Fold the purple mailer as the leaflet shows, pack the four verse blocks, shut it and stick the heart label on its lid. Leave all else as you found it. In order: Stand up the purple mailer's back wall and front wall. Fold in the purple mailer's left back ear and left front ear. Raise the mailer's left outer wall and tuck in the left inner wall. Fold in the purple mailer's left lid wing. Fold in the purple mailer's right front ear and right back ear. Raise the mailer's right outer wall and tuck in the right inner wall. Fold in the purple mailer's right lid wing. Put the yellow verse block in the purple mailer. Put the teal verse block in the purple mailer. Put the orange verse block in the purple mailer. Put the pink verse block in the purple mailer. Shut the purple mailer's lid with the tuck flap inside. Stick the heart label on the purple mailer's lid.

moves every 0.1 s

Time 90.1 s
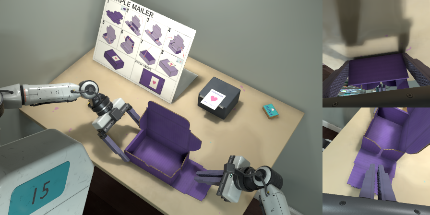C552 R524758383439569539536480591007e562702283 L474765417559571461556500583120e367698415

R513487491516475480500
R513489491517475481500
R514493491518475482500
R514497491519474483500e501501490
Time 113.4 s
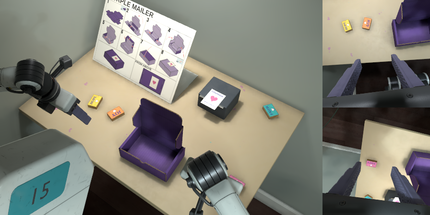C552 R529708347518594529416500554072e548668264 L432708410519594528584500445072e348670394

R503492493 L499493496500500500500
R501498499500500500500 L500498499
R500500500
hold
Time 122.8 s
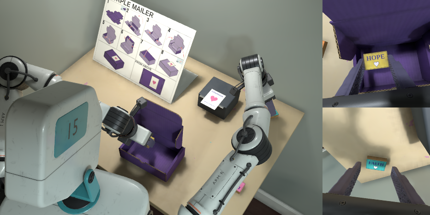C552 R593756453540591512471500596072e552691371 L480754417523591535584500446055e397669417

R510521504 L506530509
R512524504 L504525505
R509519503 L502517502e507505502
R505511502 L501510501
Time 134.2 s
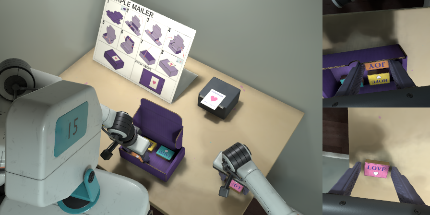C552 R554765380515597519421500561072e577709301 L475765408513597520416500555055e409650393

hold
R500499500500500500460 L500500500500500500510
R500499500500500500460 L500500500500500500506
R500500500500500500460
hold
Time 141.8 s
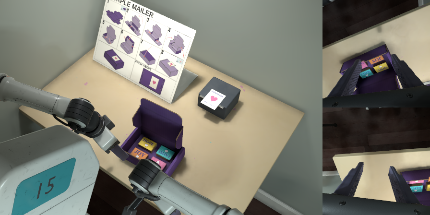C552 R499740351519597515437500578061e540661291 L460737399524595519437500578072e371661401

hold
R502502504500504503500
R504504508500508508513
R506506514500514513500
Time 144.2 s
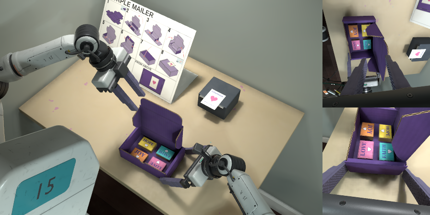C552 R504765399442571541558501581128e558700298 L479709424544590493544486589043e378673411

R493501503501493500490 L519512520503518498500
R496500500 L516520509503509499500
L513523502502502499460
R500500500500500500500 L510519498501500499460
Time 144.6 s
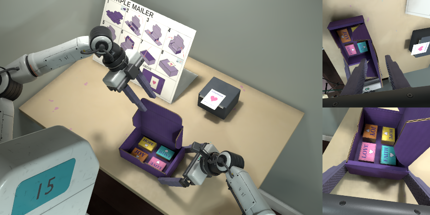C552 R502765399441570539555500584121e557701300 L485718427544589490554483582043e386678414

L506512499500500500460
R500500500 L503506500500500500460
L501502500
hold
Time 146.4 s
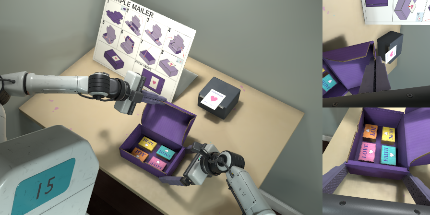C552 R503765399441570539555500583120e557701301 L497734444571564531538429559002e375685417

hold
L500501500
L500501500
hold
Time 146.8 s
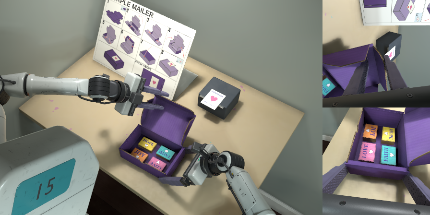C552 R502765399441570539555500584120e557702300 L497734444571563532538428558040e375686417

L498501498500500500506
L491490490500500501500
L482477482500499502500
L478469476499496505500
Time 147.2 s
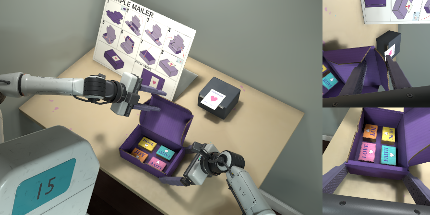C552 R502765399440570539554500584120e557702301 L493730440570563532538428558046e371684415

L480465474498494508500
L490462478496493513500
L500462486494492517500e538460484
L514469498494492518500
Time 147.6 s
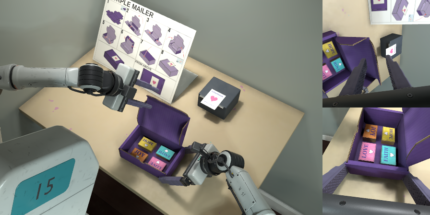C552 R502765399441571539554500584120e557702301 L488714432554577535543439566046e377670410

L524478510495492517500
L530494517497492517500
L531509519499492516500
L521520513500495511500
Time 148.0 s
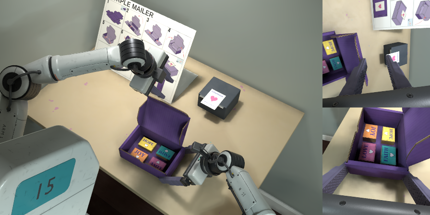C552 R502765399440570539554500584120e557702301 L500710437528590535549456575046e409665403

L507525505499498506500
L492518492496499503500
L484508477494500503500
L479501469493500505500
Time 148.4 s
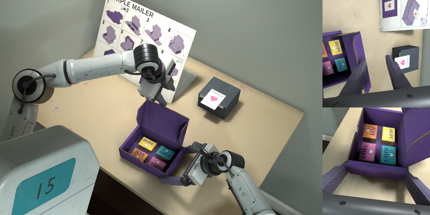C552 R503765399440570539554500584120e557702301 L499718433520593530551464578045e412667403

L479500468491500506500
L484503476491500506500
L490506485491500505500
L493511488492500505500e504503501
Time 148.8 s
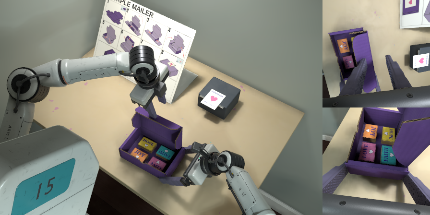C552 R502765399440570539554500584120e557702301 L492719423512598518553479582045e410667404

L493515488494500504500e501503502
L491517486496500503500e495503504
L490518485
L489518484
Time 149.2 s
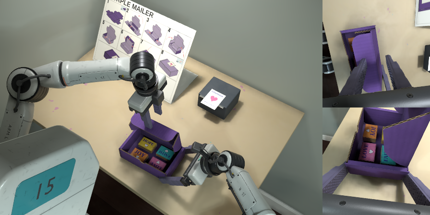C552 R503765399440570539554500584120e557702301 L488726417507599511554487583046e408668405

L489519483
L489521484
L491523486
L493524490
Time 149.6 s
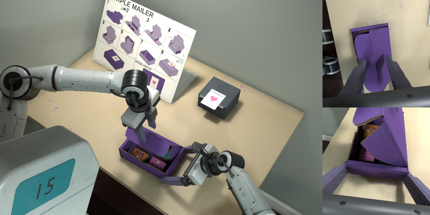C552 R503765399440570539555500584120e557702301 L483734409507599511554487583046e403668407

L495523493
L497516497
hold
hold
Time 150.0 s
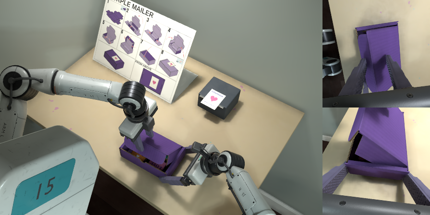C552 R503765399441570539555500583120e557702301 L481740406507599511554487583046e402670408

hold
L501508502
L501514502
L501515502e501502501
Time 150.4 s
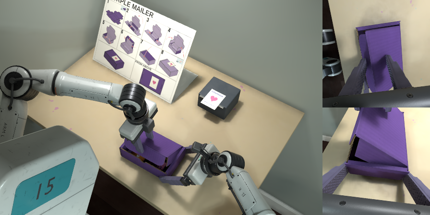C552 R503765399441570540556500583120e557701300 L481743406507599510554488583046e402671409

L502513503
L502512504
L502511504
L501510502
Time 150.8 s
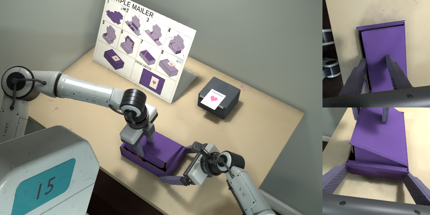C552 R503765399441570540556500583120e557701300 L481748406507599510554487583046e402672410

L500511501500500500507
L499508499494500504500
L497503497488499508509
L497501496485499509500
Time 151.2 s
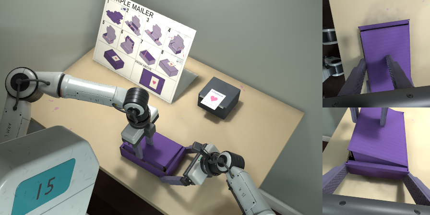C552 R503765399441570539555500583120e557701300 L480750405501600502555497584056e405675411

L498501496485500509500
L498503496487500508500
L499505497491500506500
L499507498495501503500
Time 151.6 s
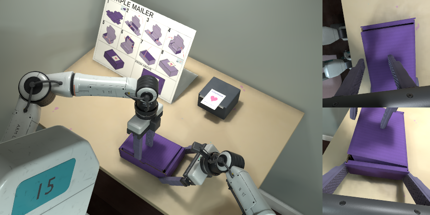C552 R502765399440570539554500584120e557702301 L479750404490598484553518583056e411680412

L499510498
L500509499
hold
hold
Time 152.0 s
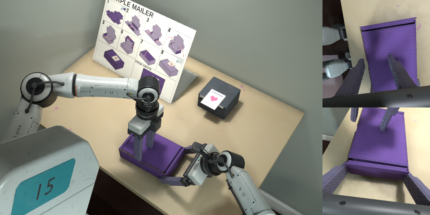C552 R502765399440570539554500584120e557702301 L479752404490598484554519582056e411681412

hold
R500500501500500500510 L499499499
L498492499499500500500
L494482501502500497500e487486498
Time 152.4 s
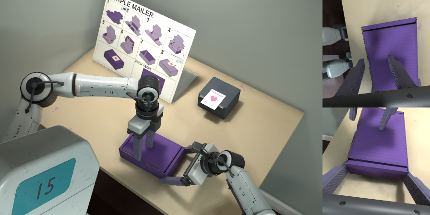C552 R503765399440570538554500584120e557702301 L479750403490598483554520582056e411681412

R500500499 L489474504507500493484
R504497497 L483473507512500488500
R509493494 L479476509514500485500
R516485489 L481482507511500487500
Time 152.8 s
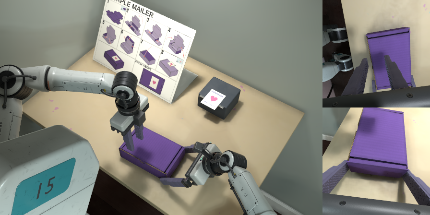C552 R504763398440570538554500584128e558701299 L472739406506600499555497583040e393672411

R521479485499500499500 L487488505508500491500
R524475484499500498500 L494495502504500496500
R523474485498500497500 L498499501501500499500
R518479488498500497500 L500500500
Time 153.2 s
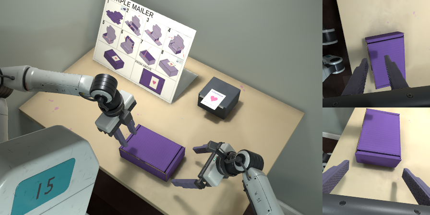C552 R514753391442573538554500584128e559697291 L468736407515599507554486583040e383671411

R512486493498500498500
R506493497499500499500
hold
hold
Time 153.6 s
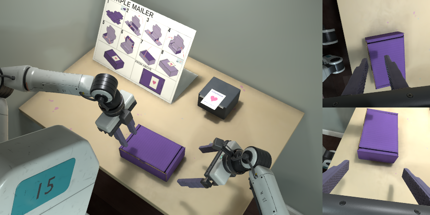C552 R518749389444574537555500584128e559695289 L468736407515599507554486583040e384671411

hold
hold
L500501501
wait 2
L500500501
hold
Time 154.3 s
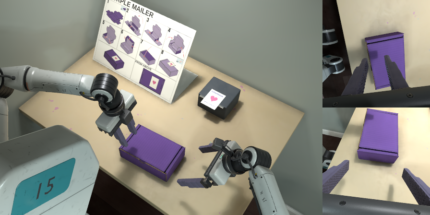C552 R517749389444574537555500584128e559695289 L468736408515599507554486583040e384671411

R500500501
B502500496
B506500482
R501501500 L501500500 B512500464
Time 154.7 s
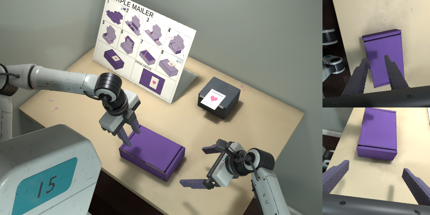C552 R521749387445574539558500582128e559695288 L473736408515599506557486581040e387671413

R502501499 L502500499 B517499449
B520499441
B520499441
L500500500 B518499448
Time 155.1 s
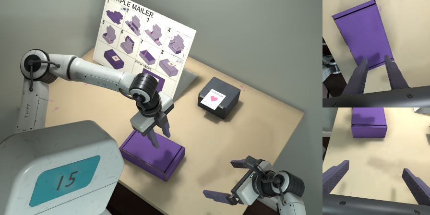C552 R541749376453574548571500570128e561695272 L497736404516599503571486570040e412671424

B513499462
B506500480
hold
R498499501 L498500501
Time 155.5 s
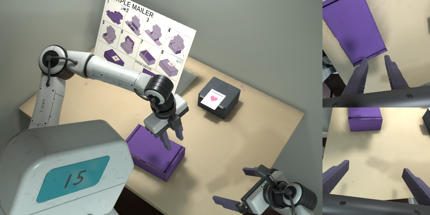C552 R546749372455574550575500567128e560695264 L504736403516599503574486566040e424671428

hold
hold
hold
R500500508505499497496
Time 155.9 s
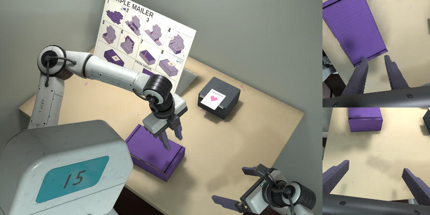C552 R546749372456574551574499567128e560695265 L504736403516599503574486566040e423671428

R499499519510497494477
R499499533517494489500
R498499546524492485460
R497499553528492483470
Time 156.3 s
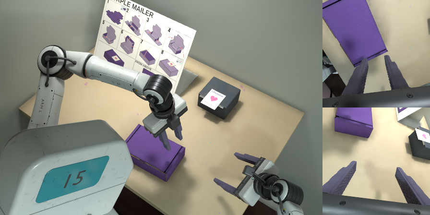C552 R546748389463564567564466568086e561699268 L504736403516599503574486566040e423671428

R496498557530491482473
R495497559531491481500
R494498559531491481482
R493498559530491481500
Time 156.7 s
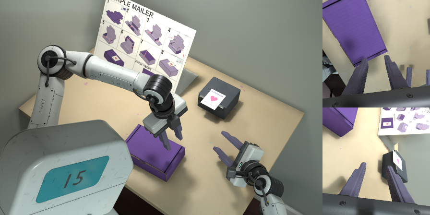C552 R543747414466539586539423550049e562715280 L504736403516599503574486566040e423671428

R493499559529492482479
R493500556528493483500
R494502550525493485500e466551548
R496503537519495489500
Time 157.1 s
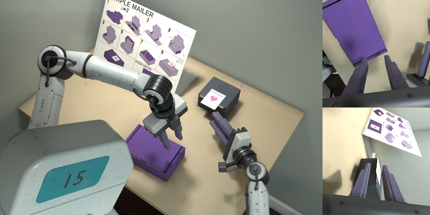C552 R540747437462513591513403519027e551739300 L504736403516599503574486566040e423671428

R497502524513497493500
R499501512507499496500
hold
hold
hold
